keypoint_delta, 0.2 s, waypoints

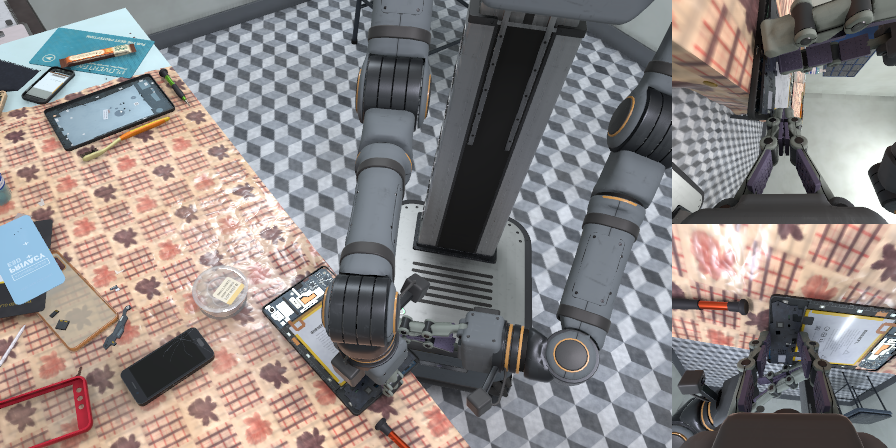R 74 728 331, 15 98 16, -73 0 69, 37. L 106 736 401, -93 22 29, -21 -98 7, 0. Camera 756, 2 78 62, 100 -3 0

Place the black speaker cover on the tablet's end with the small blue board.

R500502499497500505505500497 L501502500499502501499502501
